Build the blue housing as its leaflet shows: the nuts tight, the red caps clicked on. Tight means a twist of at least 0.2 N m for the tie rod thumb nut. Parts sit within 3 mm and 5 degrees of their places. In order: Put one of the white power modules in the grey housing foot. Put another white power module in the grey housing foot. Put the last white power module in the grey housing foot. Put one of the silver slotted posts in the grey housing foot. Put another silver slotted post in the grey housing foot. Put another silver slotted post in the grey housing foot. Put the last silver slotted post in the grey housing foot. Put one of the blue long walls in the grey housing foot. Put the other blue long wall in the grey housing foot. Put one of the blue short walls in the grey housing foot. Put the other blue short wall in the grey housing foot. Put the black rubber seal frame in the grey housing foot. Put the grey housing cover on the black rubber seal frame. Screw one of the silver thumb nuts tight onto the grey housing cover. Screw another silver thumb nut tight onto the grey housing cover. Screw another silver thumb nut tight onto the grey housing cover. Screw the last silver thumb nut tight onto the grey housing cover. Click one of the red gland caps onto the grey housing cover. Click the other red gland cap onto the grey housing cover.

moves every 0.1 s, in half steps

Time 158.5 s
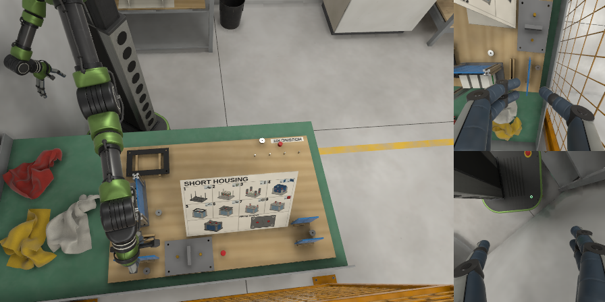C565 R296823488500600500450500413126t500425646i512574647m488574647e320710528 L446738273499600500510500400030t500524645i512477646m488477647e419683374

R500562500e495556493 L499560503e499552498
R500564500e495556493 L499560503e499552498
R499558503e497554497 L499554504e500552500
R499550504e500552500 L499548504e500550500
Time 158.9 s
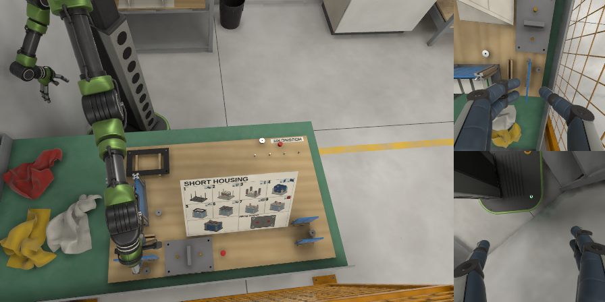C565 R296833487500600500450500413126t500425646i512574647m488574647e319720528 L446749273499600500510500400030t500524645i512477646m488477647e419692374

R499548504e501550502 L499546504e500550500
R501550504e500550500 L499548504e499548498
R501550502e498550501 L499546503e499548498
R498546501e501550502 L499542503e499548498
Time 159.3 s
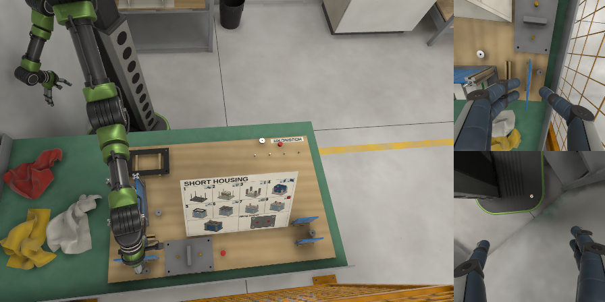C565 R296842488500600500450500413126t500425646i512574647m488574647e319728528 L446758273499600500510500400030t500524645i512477646m488477647e419701374

R498534501e504546507 L499532503e499546498
hold
hold
hold
